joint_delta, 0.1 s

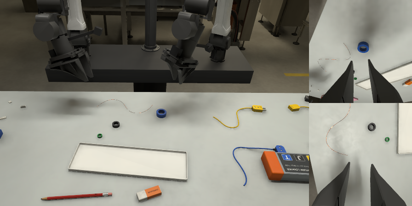R joints 0 -8 127 45 73 104, 356 -210 143, 26 30 -92, 95 -23 19, 36. L joints 32 9 106 45 79 -12, 342 91 126, 17 -34 -92, 74 67 -11, 26. Camera 1059 -18 573, -79 3 -61, 2 100 2

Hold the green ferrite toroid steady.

R509640410476473495500 L559548513384538516500
